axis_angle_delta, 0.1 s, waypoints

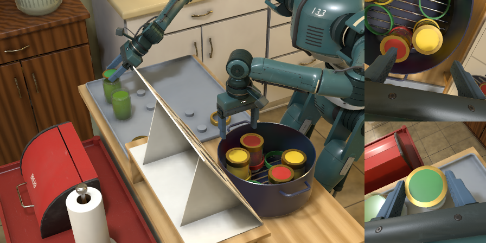R 710 -302 124, 74 -18 -65, -23 -97 1, 63. L 516 276 204, 0 0 -100, 100 3 0, 87. Base. Camera 1102 1337 1141, -29 -74 -60, -91 40 -5

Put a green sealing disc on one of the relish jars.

right position: 0.4 -0.1 -0.9; rotation: -0.07 -0.98 0.18 0.2; gripper: 5.7
left position: -1.1 -3.3 0.1; rotation: 0.00 -0.02 1.00 30.0
base: 0.0 0.1 0.0
